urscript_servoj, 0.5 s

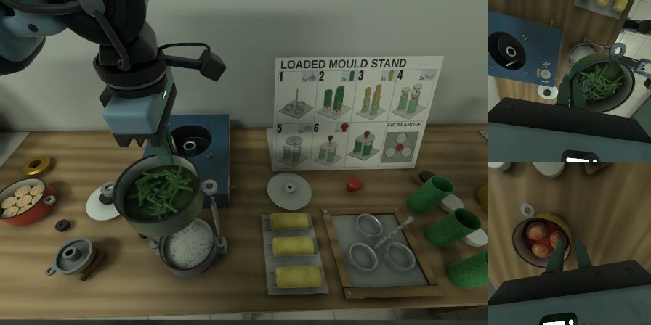R joints 105 60 -87 40 -90 83 -131, 526 -656 866, -1 -1 -100, 93 36 -2, 22. L joints -36 147 78 114 -66 86 -12, 417 121 1062, 0 1 -100, -100 -3 0, 4. Torso joints 417. Base. Head 0 50. Camera 186 0 1319, 64 0 -77, 0 -100 0
servoj([1.8339, 1.0420, -1.5137, 0.7035, -1.5653, 1.4453, -2.2794]) # right
rq_move(204) # right
servoj([-0.6221, 2.5577, 1.3667, 1.9903, -1.1571, 1.4957, -0.2012]) # left
rq_move(245) # left
set_torso([0.417])
set_base([0.000, 0.000, 0.0000])
set_head([0.0006, 0.8743])

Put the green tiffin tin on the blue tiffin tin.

servoj([1.7932, 1.0196, -1.5110, 0.6645, -1.5519, 1.4056, -2.2974]) # right
servoj([-0.7226, 2.5523, 1.3017, 2.0417, -1.2779, 1.3996, -0.1655]) # left
rq_move(255) # left
set_head([0.0022, 0.8743])
